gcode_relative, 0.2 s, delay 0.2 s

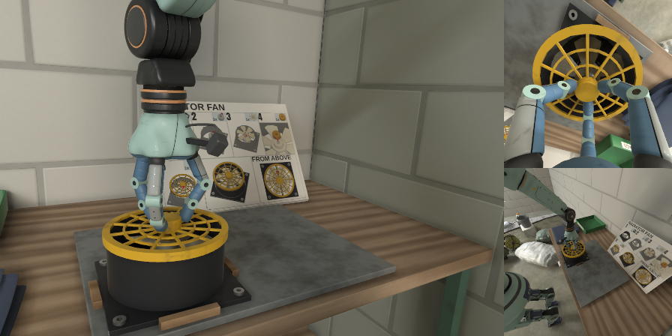R 427 113 116, 1 -2 -100, -3 100 -2, 34, tips 0 -27 145, 21 13 144, -20 12 145. Camera -58 233 299, 86 -46 -21, -46 -89 5

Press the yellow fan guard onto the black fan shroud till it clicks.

G91 G1 X-0.3 Y0.1 Z8.0 A0.0 B0.0 C0.0 S43.8
M100 (thumb) 0.0 -5.7 1.2
M100 (index) 6.8 3.3 1.3
M100 (middle) -7.8 4.3 1.2
